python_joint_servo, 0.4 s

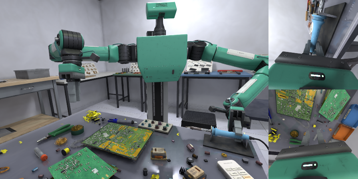R joints 98 70 -95 108 88 -84 -52, 566 -402 206, 17 1 -99, 99 1 17, 26. L joints 59 60 -102 115 -50 -36 28, 586 194 40, 85 -49 -22, -18 12 -98, 19. Torso joints 557. Base. Camera 1044 -173 333, -98 -2 -21, -1 100 -5
right.servo_j([1.715, 1.218, -1.650, 1.892, 1.534, -1.469, -0.907])
right.gripper.move(0.026)
left.servo_j([1.024, 1.042, -1.772, 2.007, -0.868, -0.623, 0.480])
left.gripper.move(0.019)
torso.move(0.557)
base.move(0.000, 0.000, 0.000)

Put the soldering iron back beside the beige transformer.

right.servo_j([1.716, 1.218, -1.650, 1.892, 1.535, -1.470, -0.907])
left.servo_j([1.199, 1.090, -1.846, 2.126, -0.592, -0.624, 0.305])
left.gripper.move(0.000)
